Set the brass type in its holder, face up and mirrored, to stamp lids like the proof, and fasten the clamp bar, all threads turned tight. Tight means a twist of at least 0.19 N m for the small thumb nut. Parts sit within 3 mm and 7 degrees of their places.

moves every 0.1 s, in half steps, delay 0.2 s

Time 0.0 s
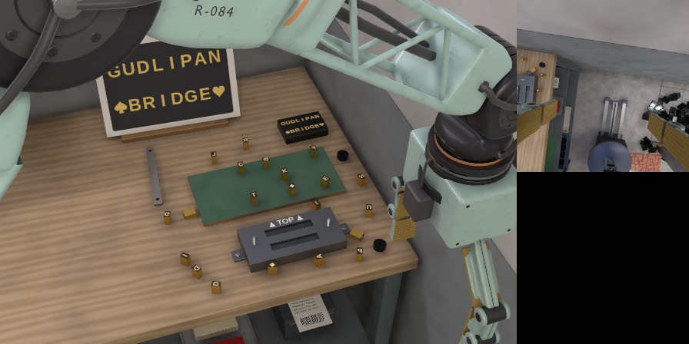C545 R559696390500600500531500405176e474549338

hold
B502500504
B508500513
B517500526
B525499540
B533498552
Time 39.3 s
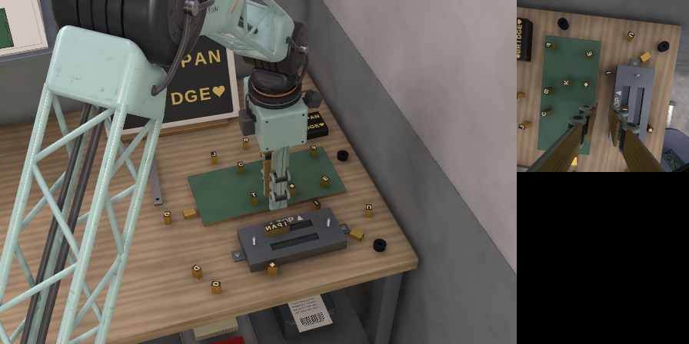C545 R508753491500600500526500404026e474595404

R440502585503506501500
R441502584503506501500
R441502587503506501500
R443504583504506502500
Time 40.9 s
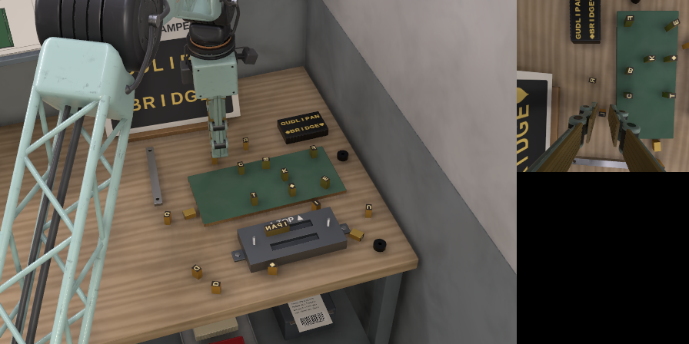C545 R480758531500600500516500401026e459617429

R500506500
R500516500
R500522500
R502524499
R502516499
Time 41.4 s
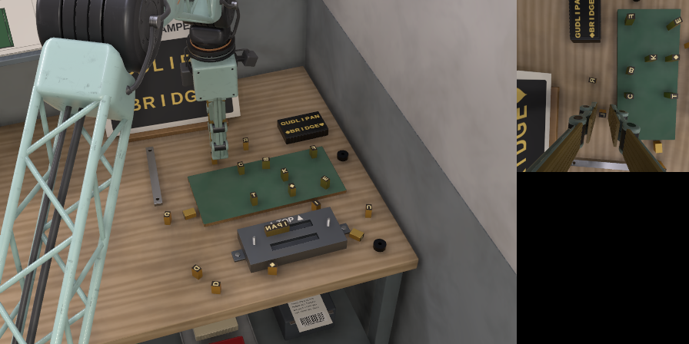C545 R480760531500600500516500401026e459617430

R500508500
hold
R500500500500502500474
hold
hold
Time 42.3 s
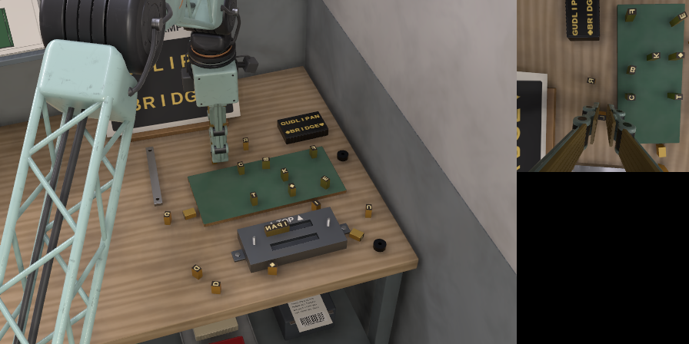C545 R480763530500600500515500401015e459619431

R500482500
R502464496
R513442484500498500500
R527434465500496500500
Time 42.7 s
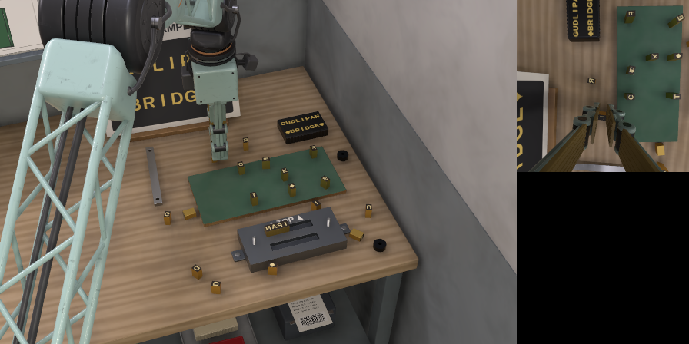C545 R480760530500600500515500401015e459618430

R547452438498494501500
R562484421498494501500
R568500415498494501500
R566498413497494499500
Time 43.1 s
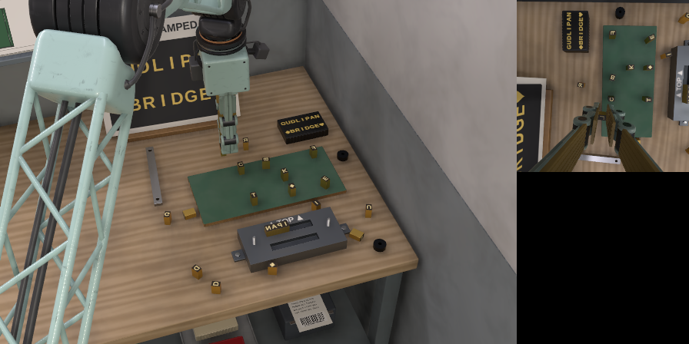C545 R488750521500600501519501402015e461609422

R569498414497492499500
R569500414494492499500
R566500413494494499500
R566500416496494498500
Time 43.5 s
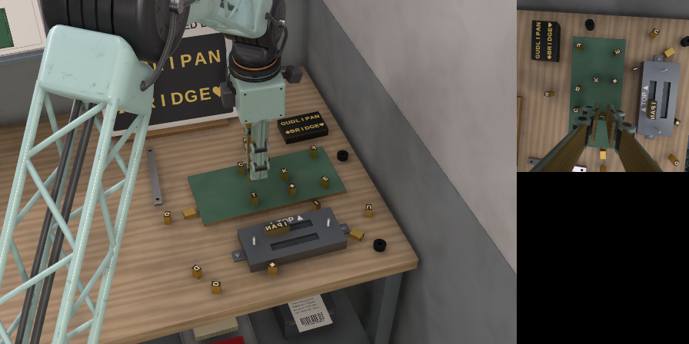C545 R502750502499600502524502403015e469599410

R562500421497494499500
R553504432497494499500
R538508452
R521512474496498498500
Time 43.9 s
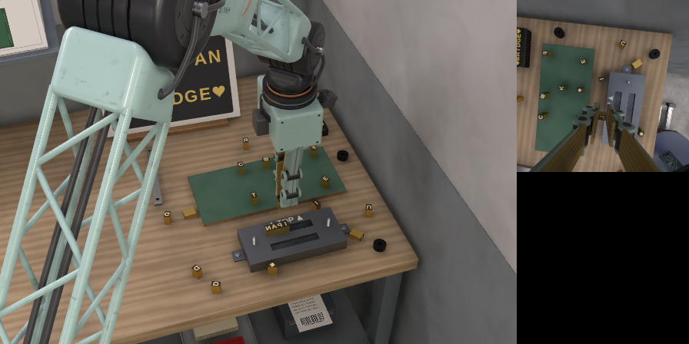C545 R516750484499600501528502404015e476593400

R508508490
hold
hold
hold
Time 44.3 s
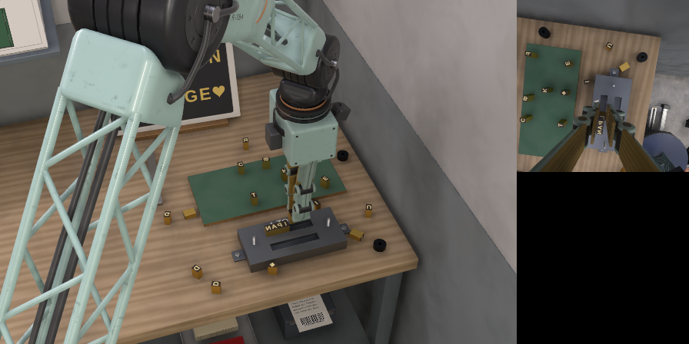C545 R520751479500600500530500405015e480592397

R501506502
R503510501503500501500
R500518500
R499522498
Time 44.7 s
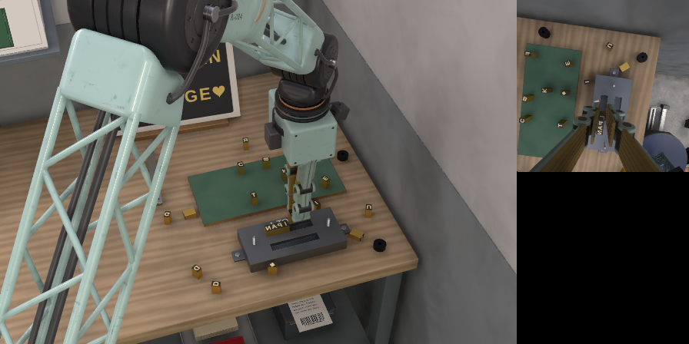C545 R520752479500600500530500405015e479592398

R497522499
R499516498
R497510499
R497508499
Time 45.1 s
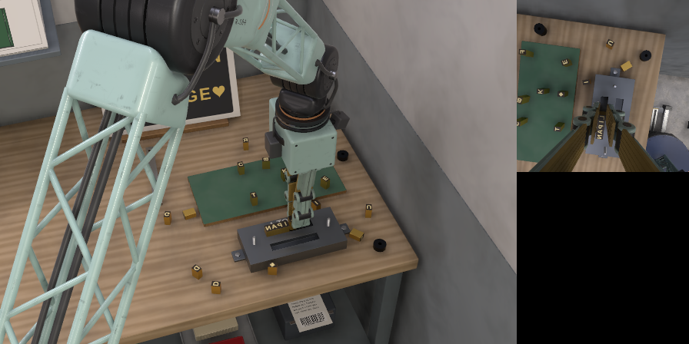C545 R520757479500600501530501405015e480594399

R497508499
R498508501
hold
hold
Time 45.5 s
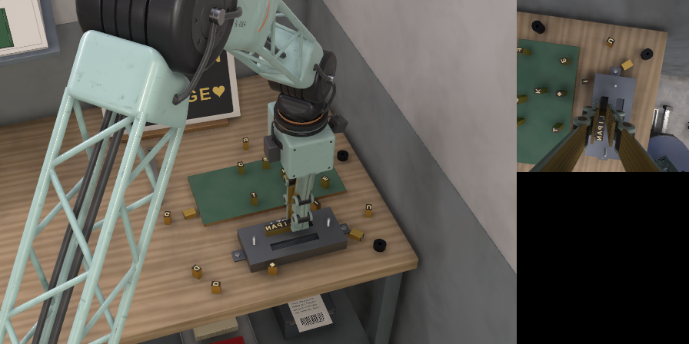C545 R520759479500600501530501405015e481595400

R498502501500500500510
R498502501500500500506
hold
hold
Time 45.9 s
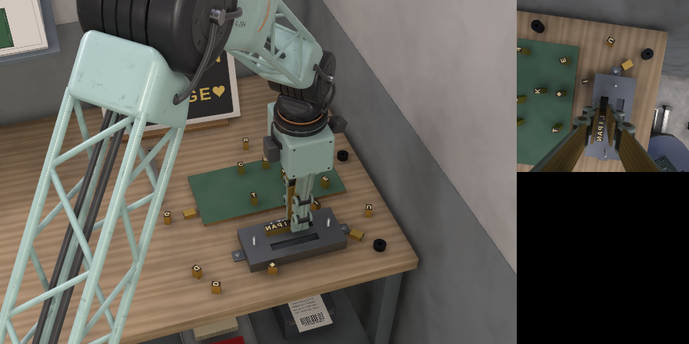C545 R519759479500600500530500405016e481595400

hold
hold
R500498500
R500488500
R495476496500498500505
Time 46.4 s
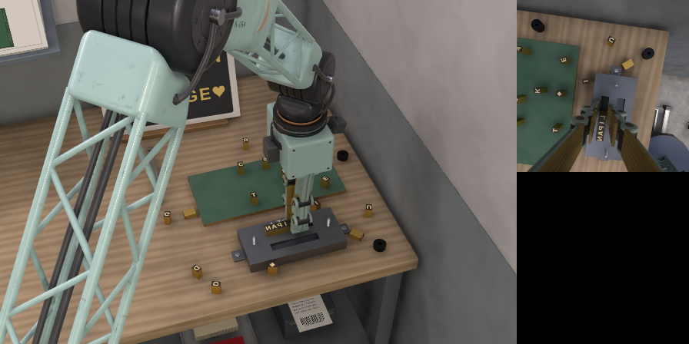C545 R519759479500600500530500405021e481595400

R471470483500488500500
R444474471500478500500
R423486463500472500500
R413496458500470500500
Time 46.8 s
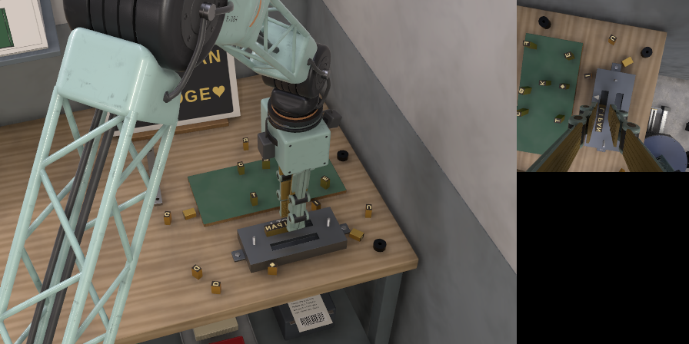C545 R515754477500600501536501407026e478592398

R411500455498468501500
R409498453497466502500
R412500456497466502500
R415502457497468502500
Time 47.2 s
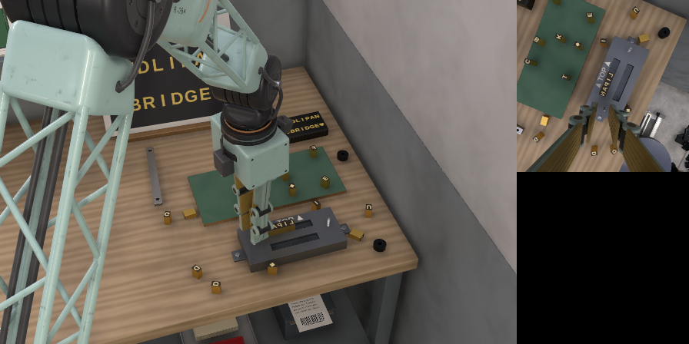C545 R497753468501600502556501417026e468584391

R422506461497472502500
R434514468498476504500
R458520478498484504500
R480522489
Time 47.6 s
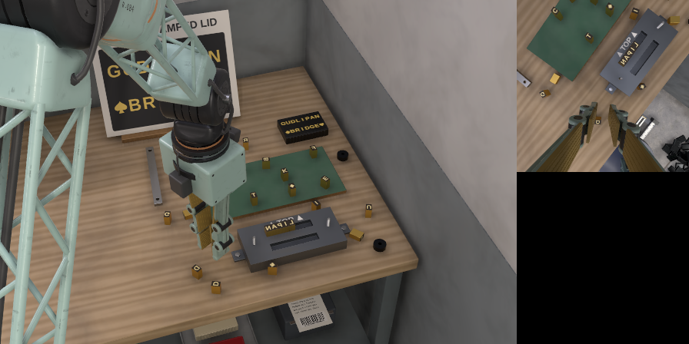C545 R479754459502600501573500432026e458579387

R495518496
hold
hold
hold
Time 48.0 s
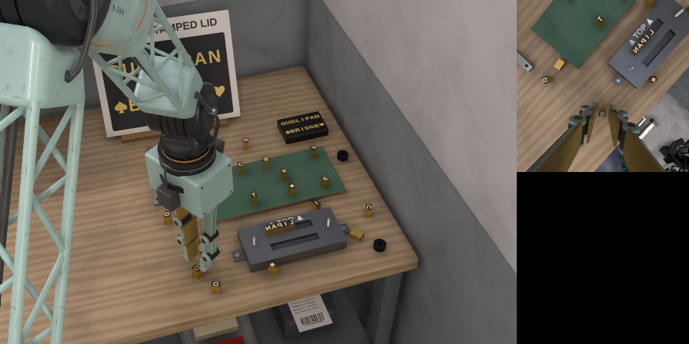C545 R475758456500600500577500436026e455579388

R500510500
R500520500
R501524502
R500520500
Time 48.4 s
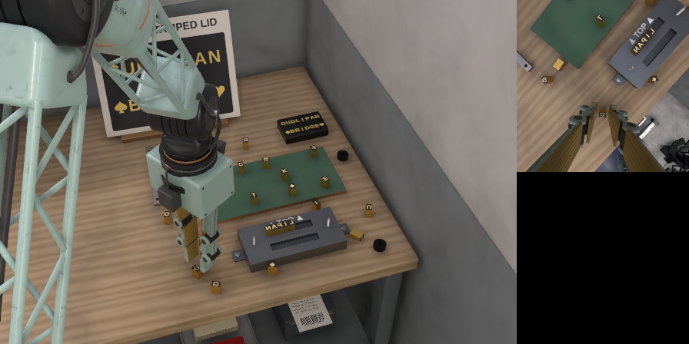C545 R475759456500600500577500436026e456579388

R500512500
R500504500
R500500500
R500500500500498500474
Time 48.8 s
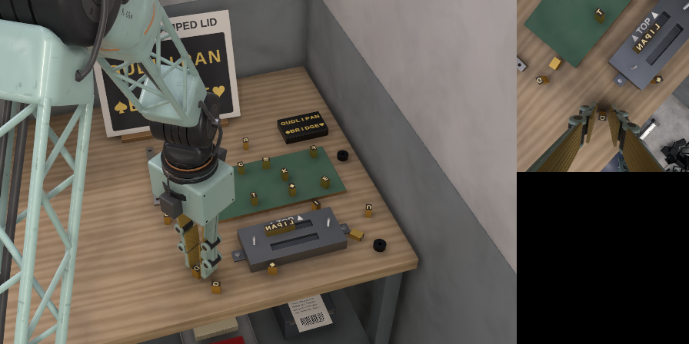C545 R475763456500600500577500436026e457582391

hold
hold
hold
hold
hold
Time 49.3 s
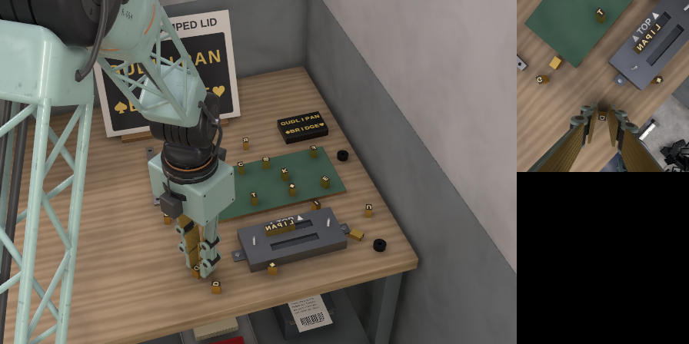C545 R475763456500600500577500436016e457582391

R500492500
R500476500
R509454506500504500500
R526436513500510500500
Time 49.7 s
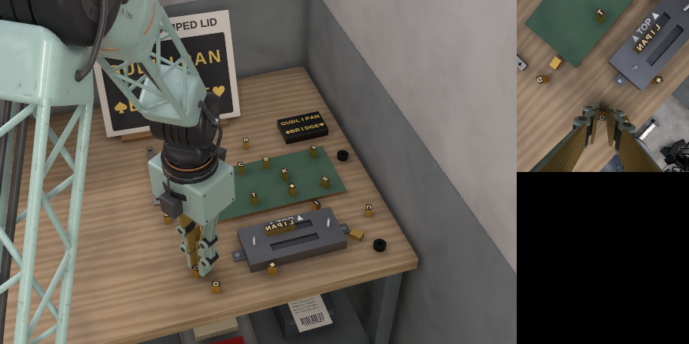C545 R475762456500600500577500436015e457581391

R551442525498518501500
R578468539498526501500
R596496548499532498500
R602504549499534498500
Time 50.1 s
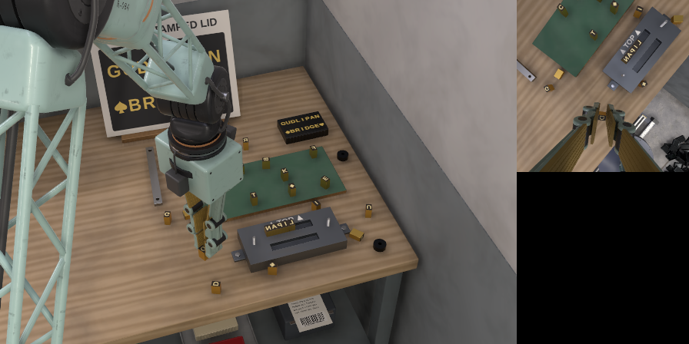C545 R481750459500600501572501431015e458577385

R601502547502534496500
R602502549502534496500
R595504546502534496500
R587506542502530496500
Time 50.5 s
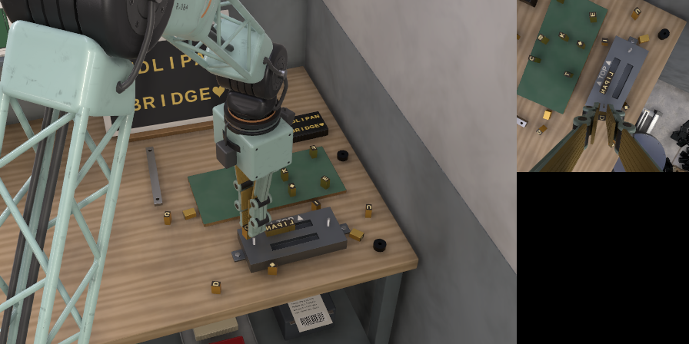C545 R501749469498600499553500415015e469584391

R570508535502524496500
R547512523502516496500
R525514512502508496500
R508508504
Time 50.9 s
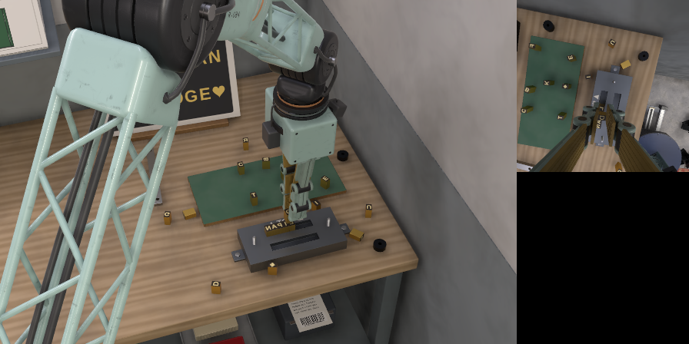C545 R520750478498600499534500406015e480592397

hold
hold
hold
R500506500
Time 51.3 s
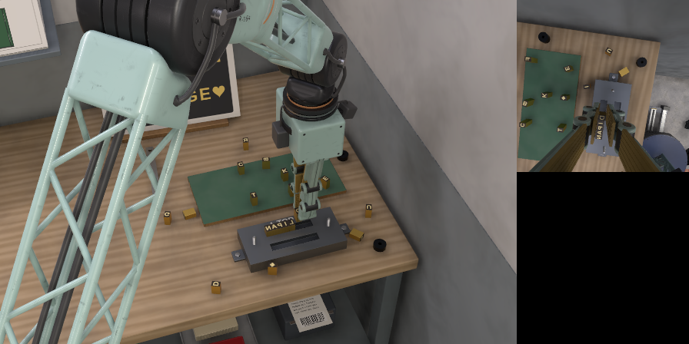C545 R523752480500600500530500405015e481593398

R500510500503500501500
R500518500
R499520498
R499522498
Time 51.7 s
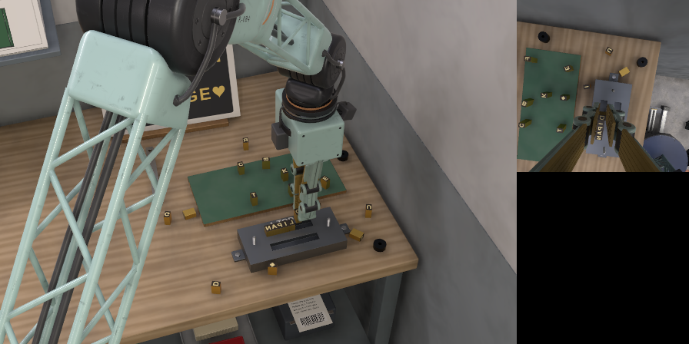C545 R523753480500600500530501405015e481593398

R499516498
R497512499
R496508501
R498508501
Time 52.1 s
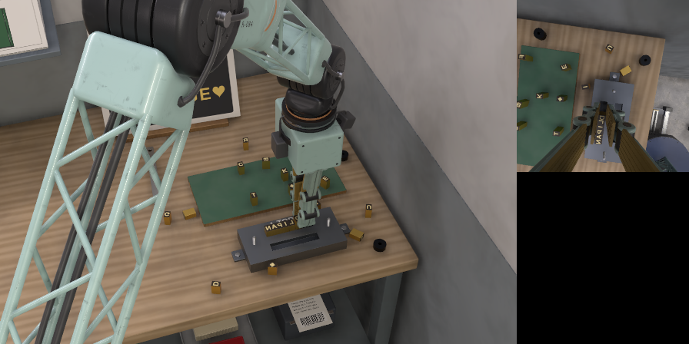C545 R523757480500600501530501405015e482595400

R498508501
hold
hold
R498502501500500500510
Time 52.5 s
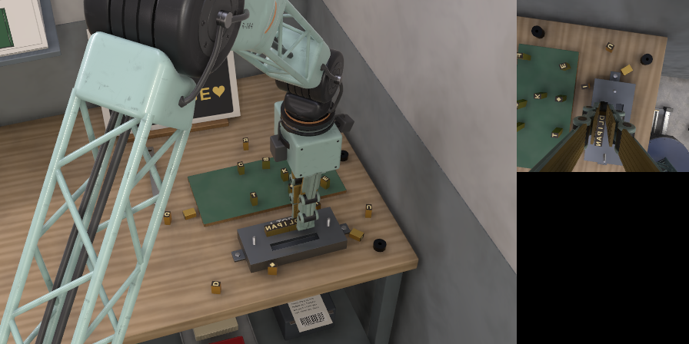C545 R522759480500600501530501405015e482596400

R498502501500500500506
hold
hold
R502498499
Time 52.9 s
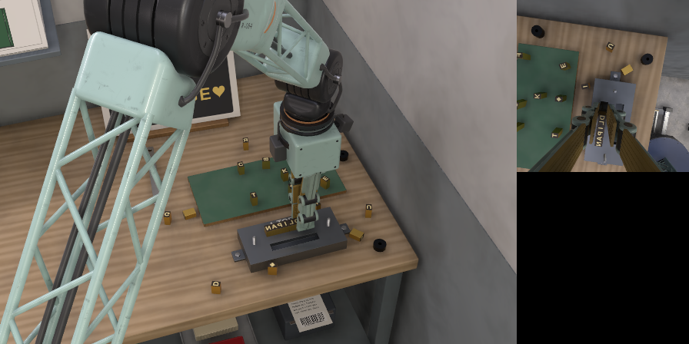C545 R522759480500600501530501405024e482596401

R502486499500498500500
R504474502500490500505
R513470505501462497500
R524476510499434496500
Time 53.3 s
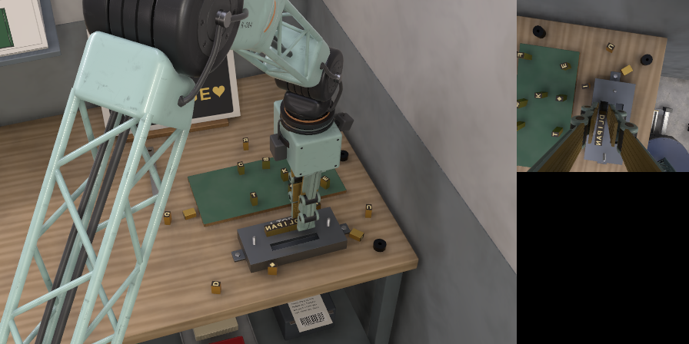C545 R522757480500600501532501405021e482595400

R531486513497420495500
R531496513495416493500
R531500513495414493500
R531500513497414492500
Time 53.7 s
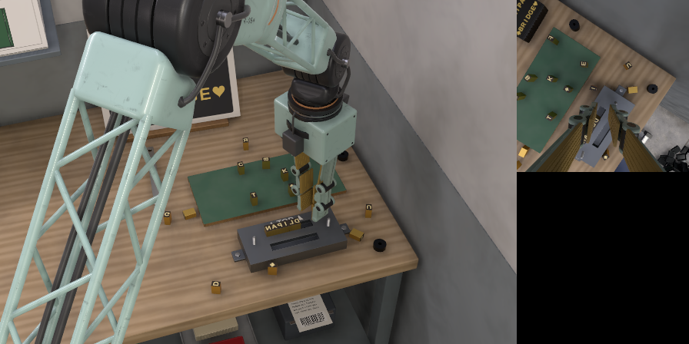C545 R528753482503600500573498432026e482595399

R533502513494414492500
R531500513494416492500
R531500513493416493500
R531498513493414493500
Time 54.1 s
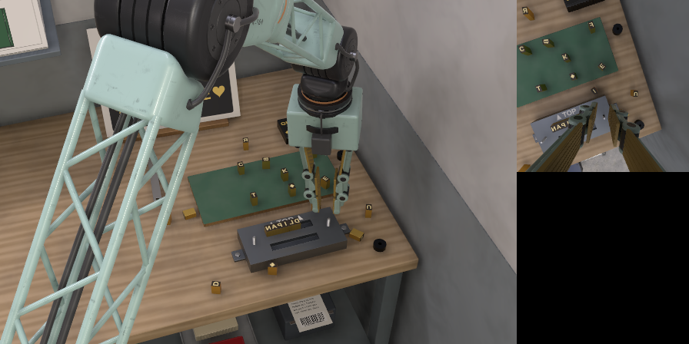C545 R534753485507600500599493490026e484597401

R531500513490414492500
R531500510490416492500
R531502513490416492500
R531502513488416494500
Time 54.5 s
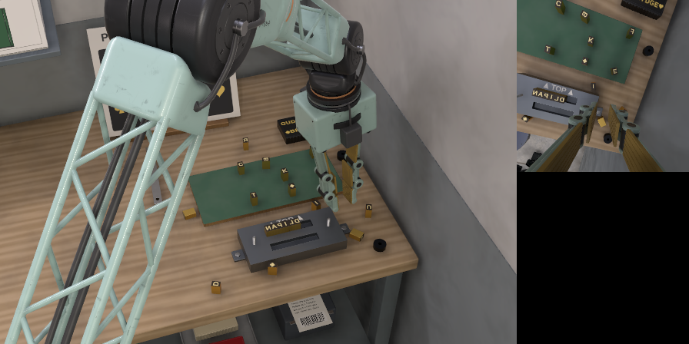C545 R541752487512599499585491552026e486600403

R531504513487416492500
R532508512487418492500
R526516509488432494500
R517522508492454496500
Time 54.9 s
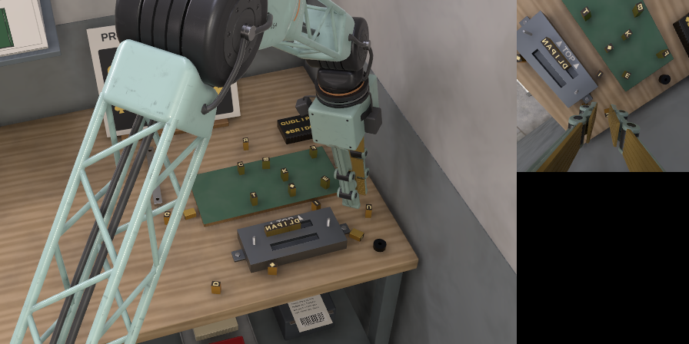C545 R548753490516599499537495593026e488602406

R508518504496476498500
R504506502499490498500
R500500500
hold
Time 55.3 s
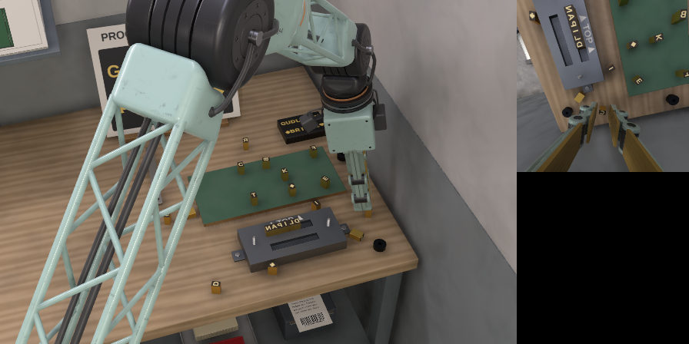C545 R551757491519598498507500600026e489606408

hold
R500512500
R500522500
R500528500
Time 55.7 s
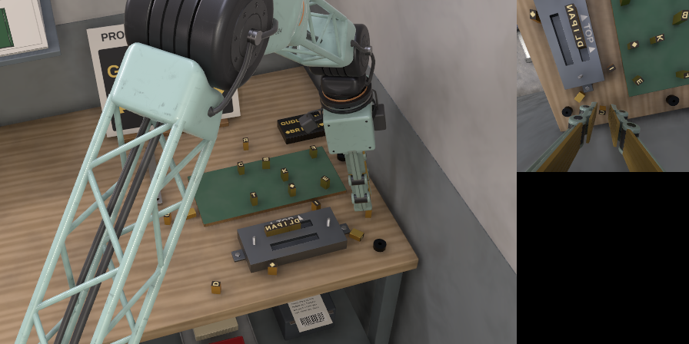C545 R551757491519598499507500600026e489605408

R499524498500500500474
R499516498
hold
hold
